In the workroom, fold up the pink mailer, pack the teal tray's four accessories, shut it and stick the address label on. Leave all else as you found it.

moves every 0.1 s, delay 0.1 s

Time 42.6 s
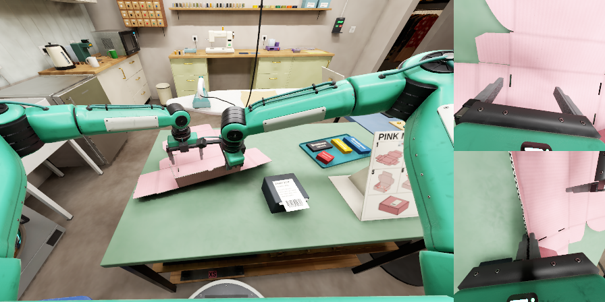C542 R495607343495598521476479595002e585524322 L453619369500600500599500516110e381545313 E499541

R473500492500510500500e468498506 L484499508500511500500
R479500495500508500500 L488499507500509501500
R485499496500506500500 L491499504500506501500
R493499497500503501500 L496499502500503500500
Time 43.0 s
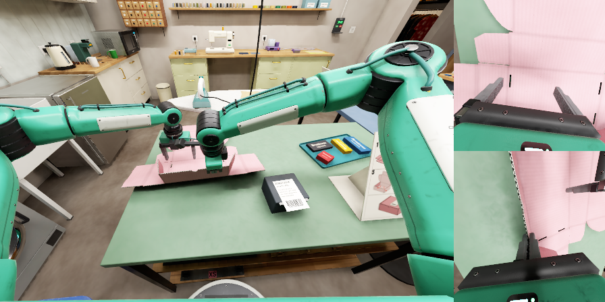C542 R485607341498598521488479597002e574522324 L448619372500600500600500503110e378545312 E499541

hold
hold
hold
R500499499500500500500
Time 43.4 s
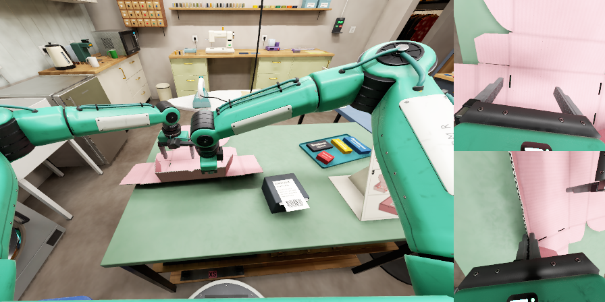C542 R484607341498598521490479597002e573522324 L447619372500600500600500502110e378546312 E499541

hold
hold
hold
R502499499
R503500499 L502498499
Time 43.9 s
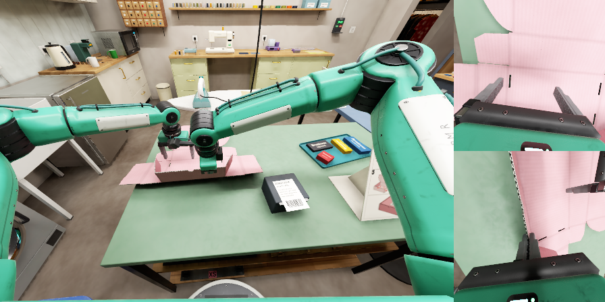C542 R484607341498598521490479597002e573522324 L447619372500600500600500502110e378546312 E499541

hold
L502499499
hold
hold
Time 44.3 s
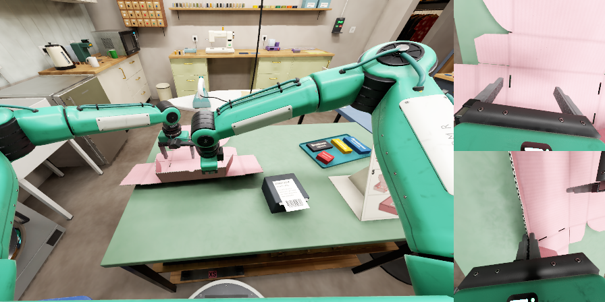C542 R484607341498598521490479597002e573523324 L447619372500600500600500502110e378546312 E499541

R501499500500501500527
hold
R501499499
hold
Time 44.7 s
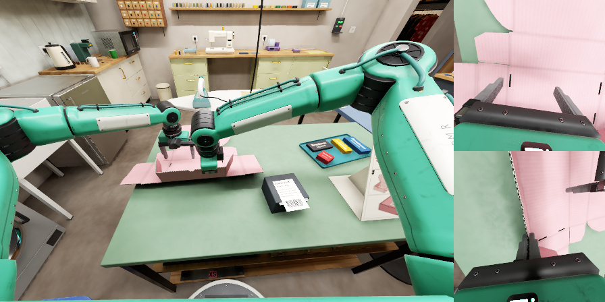C542 R485607341498598521490479597010e573523324 L447619372500600500600500502110e378546312 E499541

hold
hold
hold
hold
R501495498500500501515
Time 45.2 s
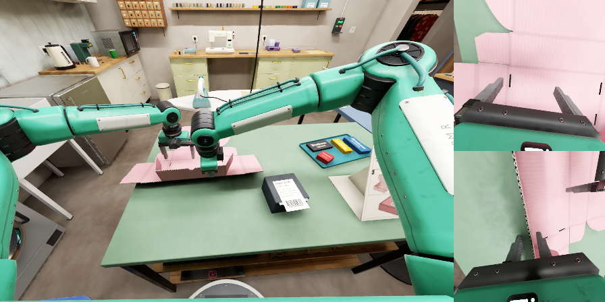C542 R485607341498598521490479597029e573523324 L447619372500600500600500502110e378546312 E499541

R501488497
R502480495 L506504497500497500500
R502473493 L516513495500492500500
R509478493502499500500 L518518495500492501500
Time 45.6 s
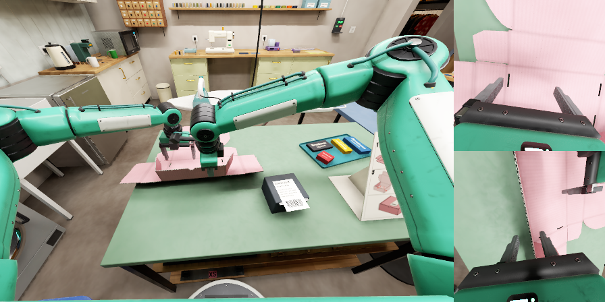C542 R485598339497598521490479597044e576519322 L452623371500600500600500509110e380547313 E499541

R523494496505499500500e519491492 L510517497
R532506499507500501497e526494492 L503513498
R534509499508501501500 L500509499
R533511498508500501500 L500506499
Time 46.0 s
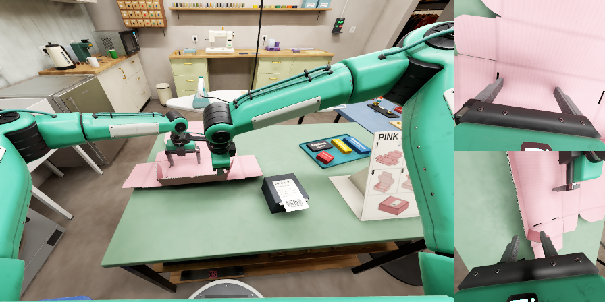C542 R497600339496595530491470595041e586516318 L453629371499600500599501511110e382550315 E499541

R532513497508500501500 L501506499
R529515497508500501497 L501505499
R522516496507500500500 L500506499
R515516496505500500500 L500507499
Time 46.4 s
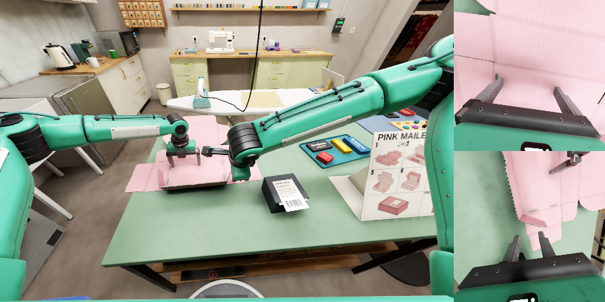C542 R508607338495591541491458590038e596519316 L453630371500600500599500511109e381551316 E499541

R510513497504500500500
R506508498e502503500 L500507499
R502503499501500500500e500501500
hold
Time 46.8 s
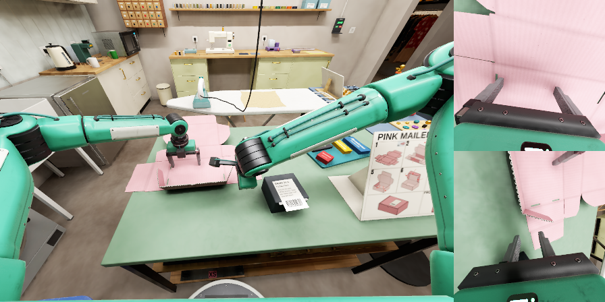C542 R511610337495589545491455589038e597520317 L453630372501600500599499511109e381551316 E499541

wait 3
L500507499
R500500501
hold
hold
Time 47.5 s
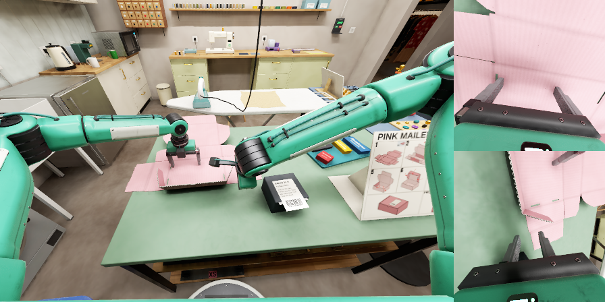C542 R511611337495589545491455589038e597520317 L453630372501600500599499511109e382551316 E499541

hold
R500512506502500500500
R500524512504500501497
R500527514503500501500e493518510
R498522513502500500509
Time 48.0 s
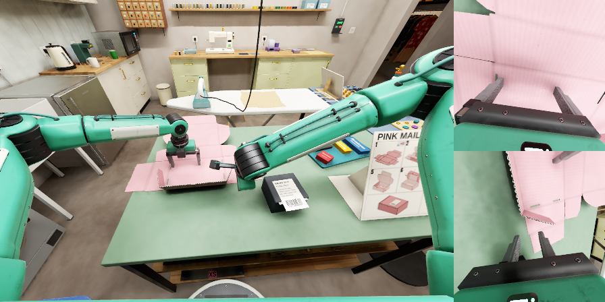C542 R511618341495588548491452587035e595526320 L453630372501600500599499511109e381551316 E499541

R491511510
R484501506500500500514
R479496504
R476496502
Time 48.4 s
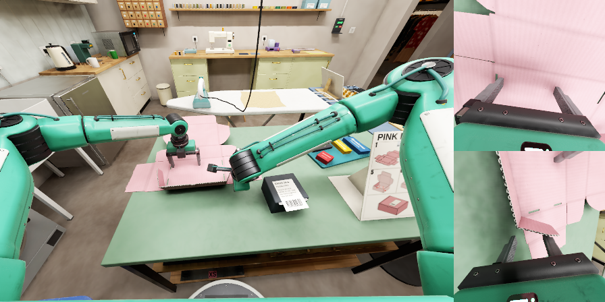C542 R506622345495587549491451587057e589528323 L453630372501600500599499511109e381551316 E499541

R475497501
R476498500500500500483e476500505
R479499497e478500504
R481501495500500501479e481502504
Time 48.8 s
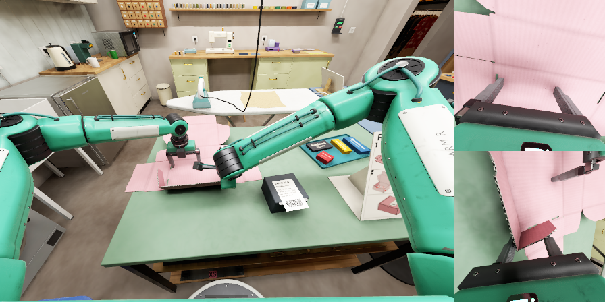C542 R495621345495587548491451587041e578528326 L453630372501600500599499511109e382551316 E499541

R485503493
R488503493501500500487
R492503492
R494503494500500501492
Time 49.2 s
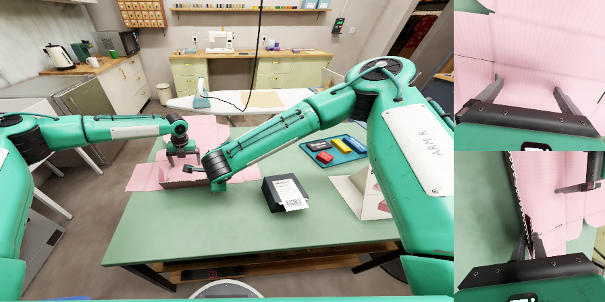C542 R489622342495587549491451587014e572529327 L453630372501600500599499511109e381551316 E499541

R496503495500500501486
R497501497
R497501498
R497500499500499500516
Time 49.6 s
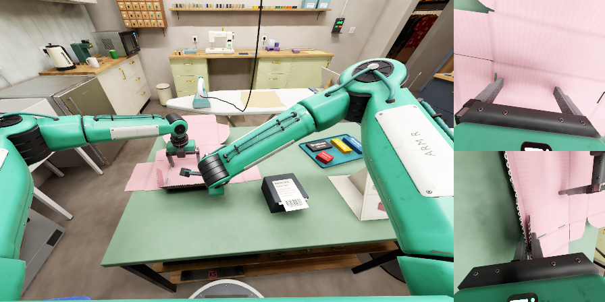C542 R488623340495587549492451587008e571530327 L453630372501600500599499510109e381551315 E499541

R499498501
R502494503500499500536
R509485502
R514476498500500500515
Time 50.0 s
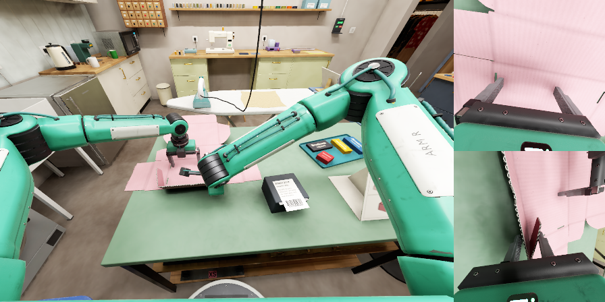C542 R490620341495587549491451587048e574528326 L453630372501600500599499510109e382551315 E499541

R518469492
R518467489e523478487
R512479492e514485491
Re504495497
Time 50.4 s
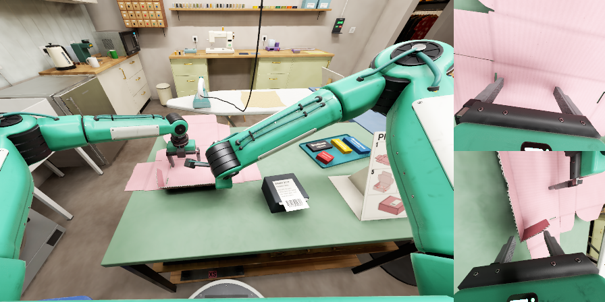C542 R496608338495587549492451587060e582520321 L453630372501600501599499510109e382551316 E499541

L500507498499499501500
R500500500
hold
hold
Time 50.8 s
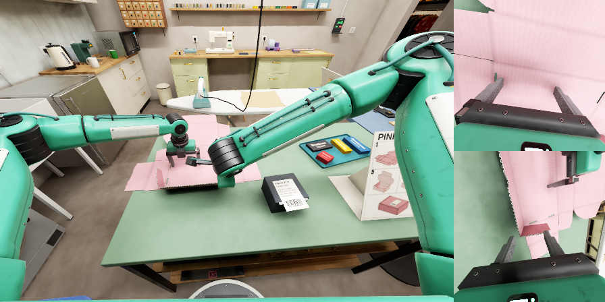C542 R496608337495587549492451587060e582519321 L453630372501600500599499510109e382551316 E499541

hold
R514498500499502501500
R526497501496506503503
R531498501490515508500
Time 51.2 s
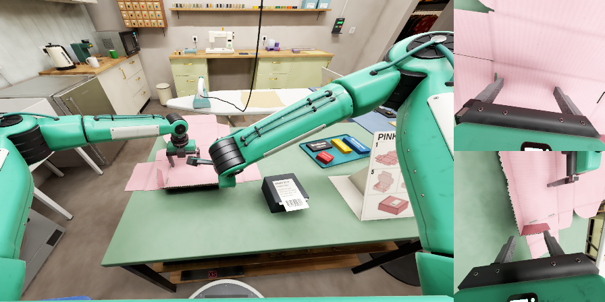C542 R500607338495588548494452588060e589520320 L453630372501600500599499511109e382551316 E499541

R531499500485524513500
R530498499483528515500e546515486
R529498500482529514500e543516485 L500506498
R527498502482528514500e540519484 L500503498
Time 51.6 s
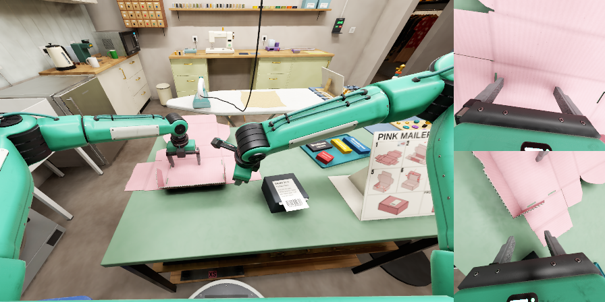C542 R513607338491595529534475591063e608526314 L453630372501600500599499510109e381551315 E499541

R526500504482528515503e539520482 L500499499
R525501508482528514500 L500494499
R523502511482528514500 L500490499500500501500
R519504514483528514500 L500489499
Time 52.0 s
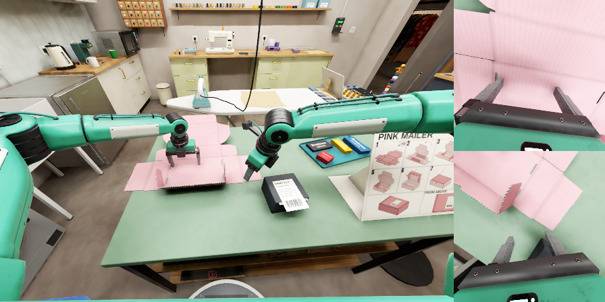C542 R524607340478597508572510569066e625535305 L453628371500600500599500511110e381550315 E499541

R516506518483529514500 L500489500e503493501
R511508521482529514500 L500489500
R508508523483527514503e509520496 L499489500500501500500
R505508522488519510500e503514500 L499490500
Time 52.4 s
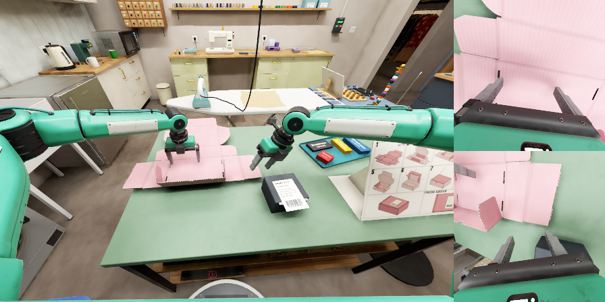C542 R531610349458591497587541525067e632545301 L453624371500600500599500510110e381547315 E499541

R503508520494511506500e498511504 L499490500
R500507515498505503500 L500493499
R500504510 L500497499
hold
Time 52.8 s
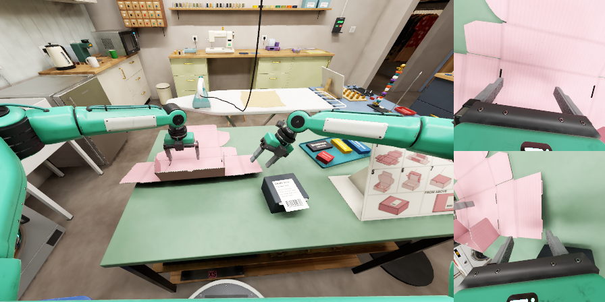C542 R532614357450586496586550508069e631548302 L453620372500600500600500510110e381546314 E499541

R500500500
hold
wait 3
R499499498 L498500499
hold
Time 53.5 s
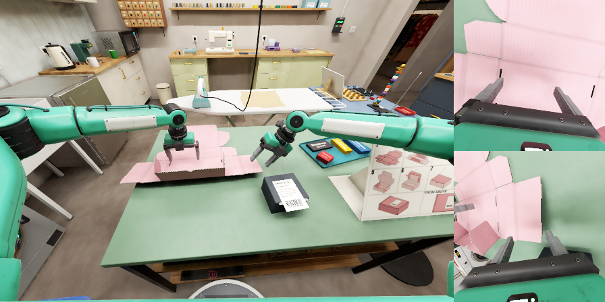C542 R532614357450587496586550508069e631548302 L452621372500600500600500510110e381546314 E499541

hold
hold
R498516499499500500500
R496530498499501500500
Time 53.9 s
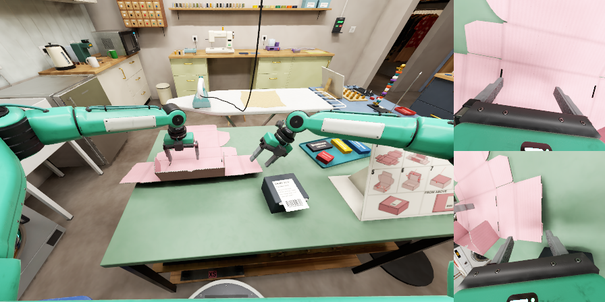C542 R532615357450587496586550508069e631550303 L452621372500600500600500510110e381546314 E499541

R494526499
R493514499 L500500500
R492507498e491500508 L499506500
R492503498e492498507 L497513500501500500500
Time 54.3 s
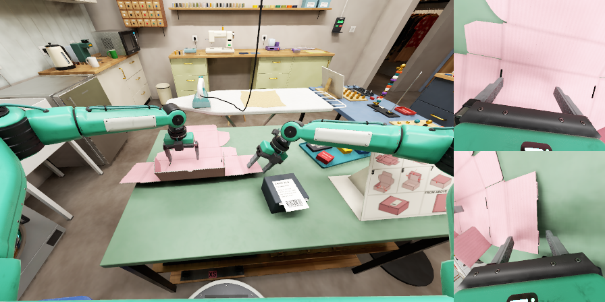C542 R529625357450586495586550507069e628553305 L452621372500600500600500510110e381547314 E499541

R493500498e493500506 L498515499
R496500498e497503503 L499513499
R498499499e498503502 L500510499
Re499501501 L500507499
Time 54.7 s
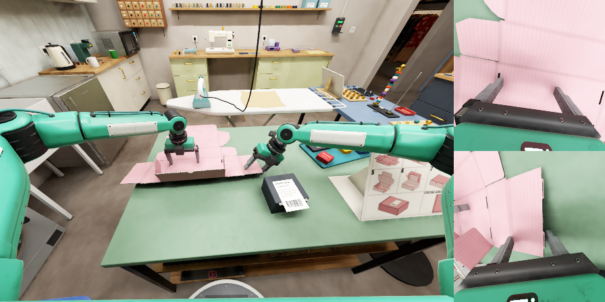C542 R527626357450587495586550507069e627553306 L451628372500600500600500510110e381550315 E499541

R499495499 L500506499
R498490499 L499506499
R495480499 L499506499
R490471498 L499508499
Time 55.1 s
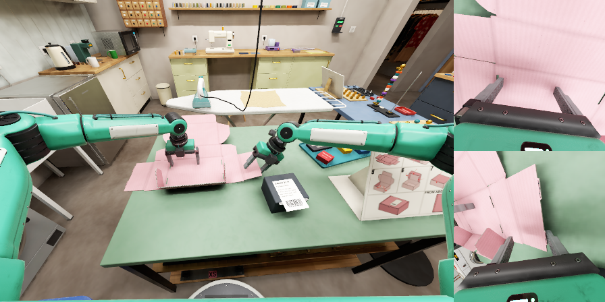C542 R526622357450587495586550507070e627551307 L452630372501600501600499510109e381551315 E499541

R484465498
R478462498e486480508 L499508499
R471461497e481478511
R466463496e477480513
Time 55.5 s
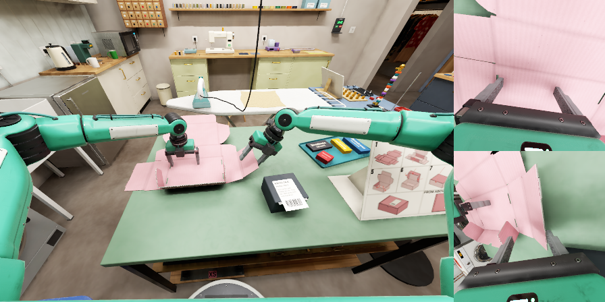C542 R517605356450587496586550507070e622543310 L451630373501600501600499510109e381551315 E499541

R462469496e473483515
R463476500501500499503e471485515
R480489518504500498500e477491512
R501502537508500496504e486498508
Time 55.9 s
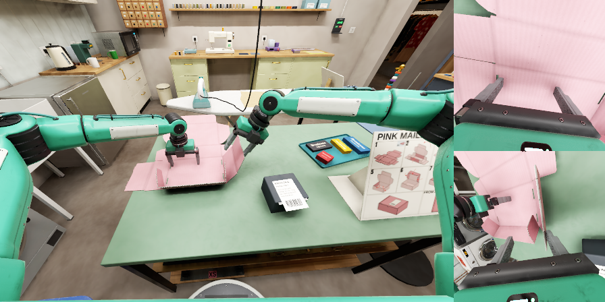C542 R504595357451587497587549508073e611535316 L452630373501600501600499510109e381551316 E499541

R511508546510501495500e489502507
R512509547511501495500e488502507
R509512546511501495500e486503508
R506517544511501495504e484507510
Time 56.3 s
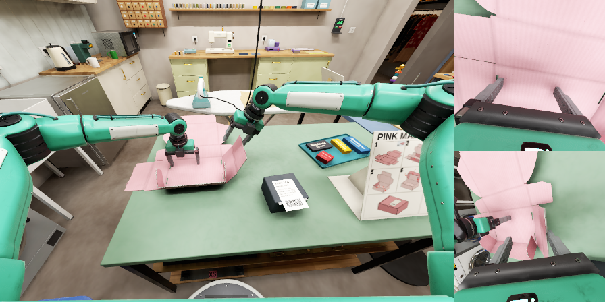C542 R508598377458590510590540513074e605536319 L452630373501600501600499510109e381551315 E499541

R500525538510501496500e481511512
R495531531507501497500e479515513
R493534522504500498500e481518512
R493533513
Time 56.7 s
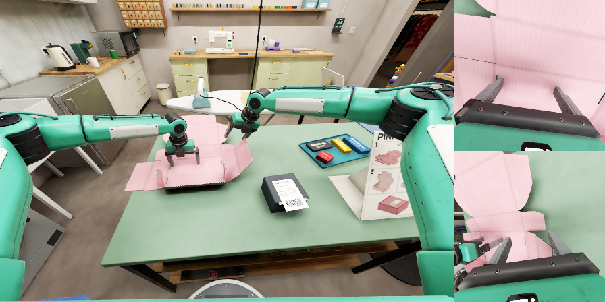C542 R507610392464591521593533517078e597542324 L452630373501600501600499510109e381551315 E499541

R495526507
R496517504501501500503
R498508502
R499502500500500500500
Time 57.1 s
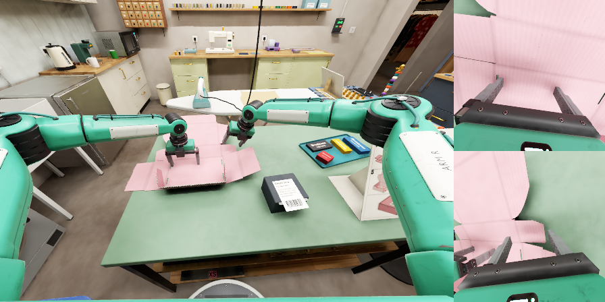C542 R505620395464591522593533517081e595547326 L452630373501600501600499510109e381551315 E499541

hold
hold
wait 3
R501500500
hold
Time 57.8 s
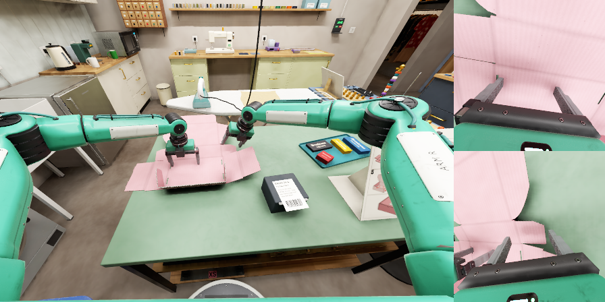C542 R505620395464591522593533517081e595547326 L452630373501600501600499510109e381551315 E499541

hold
R500500500
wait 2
R498509503500499501500
R497517506500499502500
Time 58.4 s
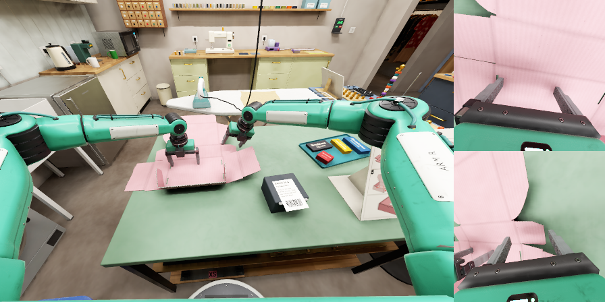C542 R505622396463591521593533518081e594548326 L452630373501600501600499510109e381551315 E499541

R496515505500499502500
R495508502
R493503500500500500500
R491501499
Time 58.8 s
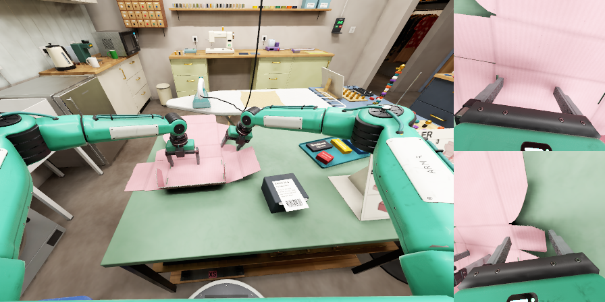C542 R502627397462590521592535518081e592552327 L452630373501600501600499510109e381551315 E499541

R494497498500500501500e496499501
R498493498500500502500e501496499
R498489497500499504497
R498486496499498505500
